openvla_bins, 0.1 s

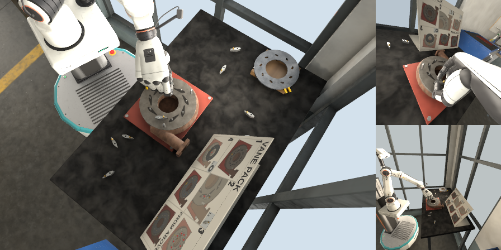R -64 -141 923, 22 38 90, 3 92 -40, 0, tips 24 51 154, 26 79 157, 9 62 94, -14 59 84, -30 58 76. Base. Camera 881, 0 -32 -95

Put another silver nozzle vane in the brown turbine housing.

128 128 129 128 128 128 1 128 128 128 128 128 128 128 128 128 128 128 128 128 128 128 128 128 128
